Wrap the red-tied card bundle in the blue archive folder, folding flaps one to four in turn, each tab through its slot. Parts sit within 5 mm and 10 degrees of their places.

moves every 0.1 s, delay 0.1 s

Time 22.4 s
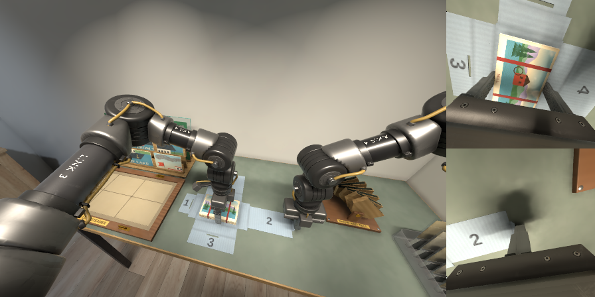C538 R564635313510599498597490479000e605530309 L497636329499600500522500598095e442543334

R492499502500500503500
R491501502500500504500
R493503502500500503500
R495504502501500503500 L500507499
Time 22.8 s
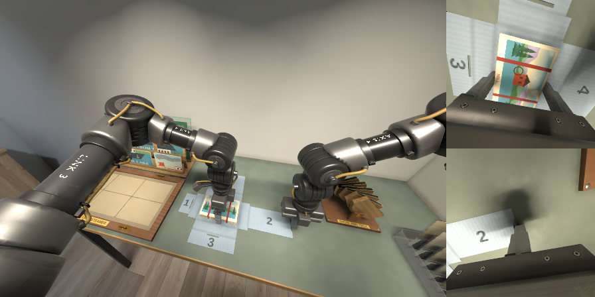C538 R561635313506600499597494478000e606531309 L497636329500600500522500598095e442543333

R497505502
R498505501501500503516
R499501501500500504500
R498499501500500504529
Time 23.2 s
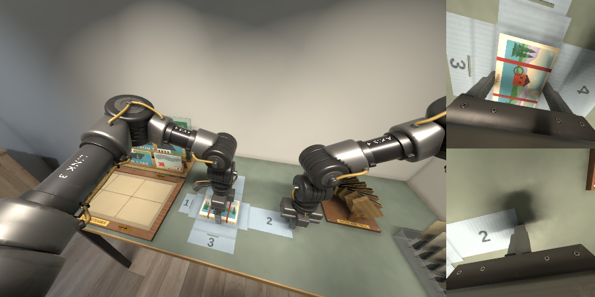C538 R561636313503600500598497478008e608532308 L497636329500600500522500598095e442543334

R495499502501499504500
hold
R501499500500500500500
R501500500
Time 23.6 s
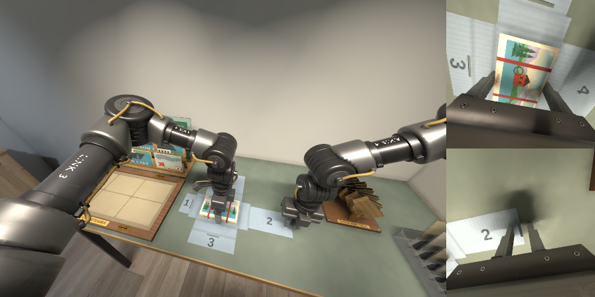C538 R560635313499600501598501479029e610532307 L498636329500600500522500598095e442543333

R500501501
R500502501500500500471
R500503500
R500503500
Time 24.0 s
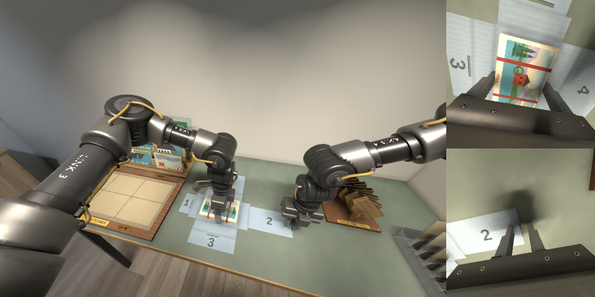C538 R560636313500600501598500479022e610532307 L497636329500600500522500598095e442543333

hold
R500502501
hold
hold
R500503501
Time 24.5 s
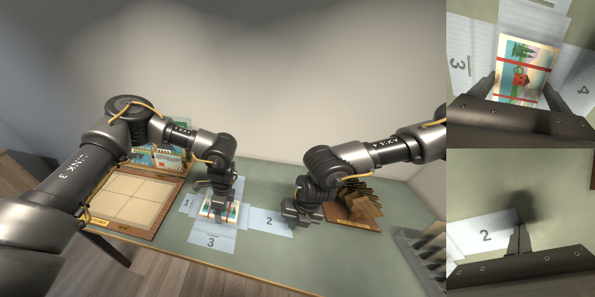C538 R560636313500600501598500478000e610533307 L497636329500600500522500598095e442543334

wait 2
L500499499500500500504
L500490499
L499483500
L497479501500502500491e497477496
L491477503500508501500e493472495
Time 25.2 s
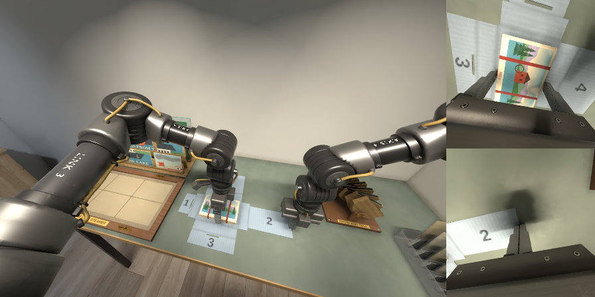C538 R560636313500600501598500479000e610533307 L497633328500600500522500598099e441540333

L484476505500515501475e487471494
L477479506500522502500e480477495
L472483506500528503471
L469489507499531503500
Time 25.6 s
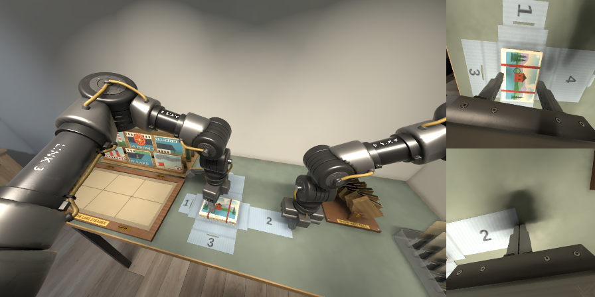C538 R560636313500600501598500479000e610533307 L490623330498600501545500590062e434528330

L468493507499531503470
L467497508499530503500
L467500508499530503474
L467502508499531503500
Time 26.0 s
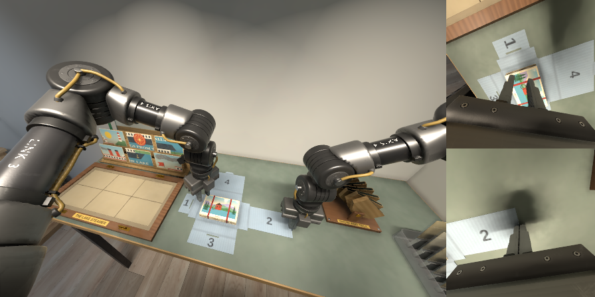C538 R560636313500600501598500479000e610533307 L479620332495600501575503567025e427525329

L467504508498531504489
L468508507498531504500e482497496
L469511507498530503500
L471515507498531503500
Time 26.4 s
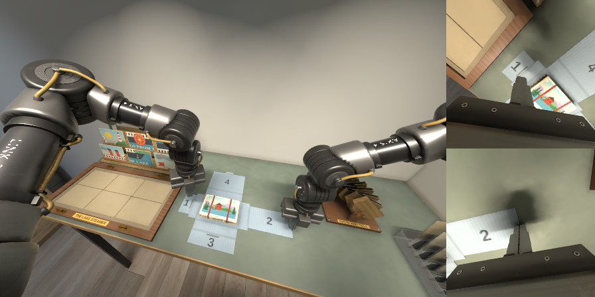C538 R560636313500600501598500479000e610533307 L465622335491600502595508529000e418524327

L474519506497530504500
L482521504497526503500
L490519502498520502500
L496514502499512501500
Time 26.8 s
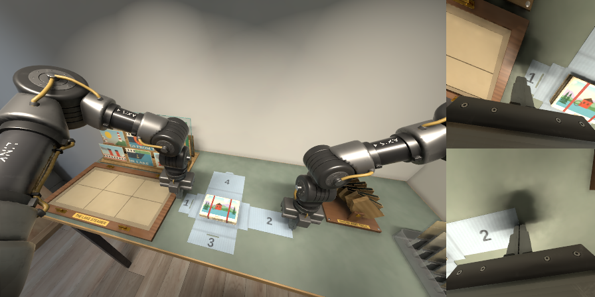C538 R560636313500600501598500479000e610533307 L455629337487599503599513488000e412528327

L499509501
L500505501
hold
hold
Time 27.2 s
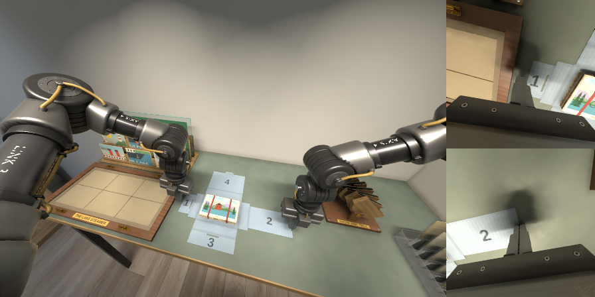C538 R560636313500600501598500479000e610533307 L453633337487599503597514478000e412531328

hold
hold
L501508500
L502514500
L504512499500500501500
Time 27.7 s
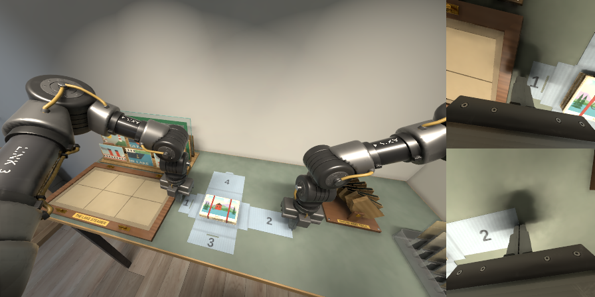C538 R560636313500600501598500479000e610533307 L454636337487599503597514478000e413533329

L506505499
L506502499
L505501499
L503497499
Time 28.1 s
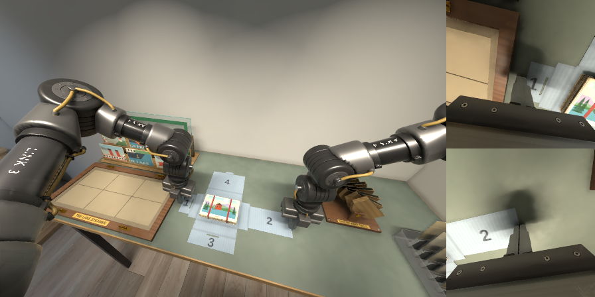C538 R560636313500600501598500479000e610533307 L455636337485599503596515478000e415534330

L503491499
L505485499
L508480499e503483496
L514478498e508481496
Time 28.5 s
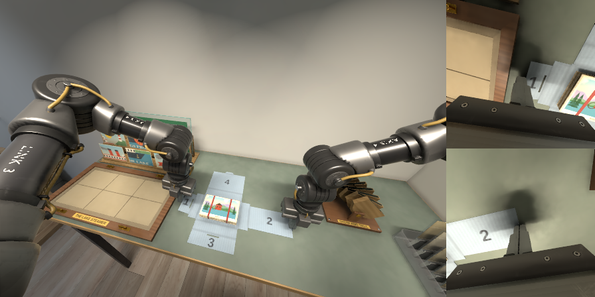C538 R560636313500600501598500479000e610533307 L456631336485599503596515478000e416529329

L515479497500500499500e507482496
L500492500499500496500
L484507504499500494500
L480523505498500493500
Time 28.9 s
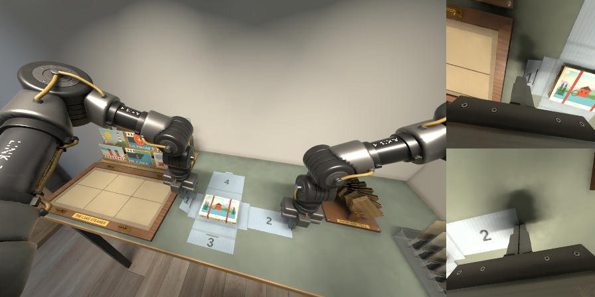C538 R559636313500600501598501479000e609533307 L456627337490599503597511478000e411527327

L490528503498500493500
L501521500
L507507499500500498500
L510493499
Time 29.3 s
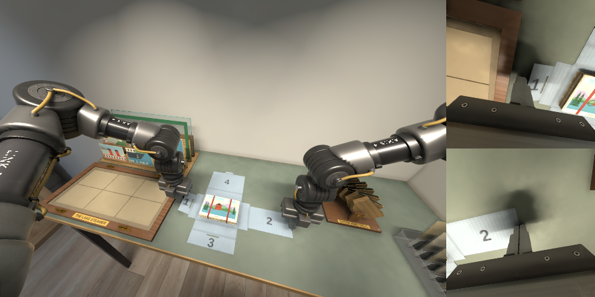C538 R560636313500600501598500479000e610533307 L455635337496600501597504478000e406534327

L510485498
L513483498
L516486497
L518491496
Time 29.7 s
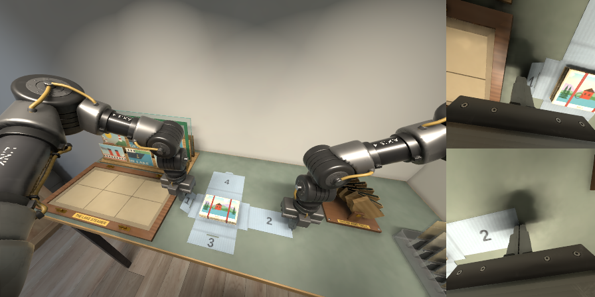C538 R560636313500600501598500479000e610533307 L459629336496600501598504478000e409530327

L519496496
L519499496e519495503
L519500496e519496503
L517500497
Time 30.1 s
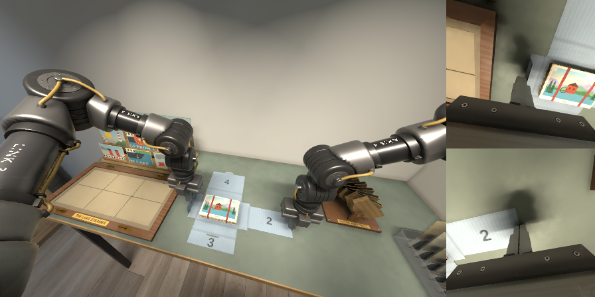C538 R560636313500600501598500479000e610533307 L467628334496600501597504478000e417528328

L516502497
L514503497
L510503497
L495498497499500498500
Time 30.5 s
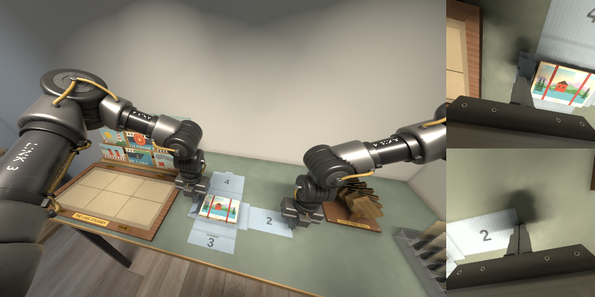C538 R560636313500600501598500479000e610533307 L472629333496600501597504478000e422529330

L477494496499500496500
L464497493
L461505491
L473516489
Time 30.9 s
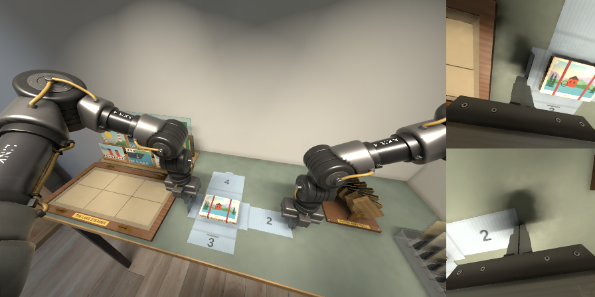C538 R560636313500600501598500479000e610533307 L463628331500600500598500478000e411529327

L487522489
L503520490500500502500
L513513491501500504500e528504510
L518507493
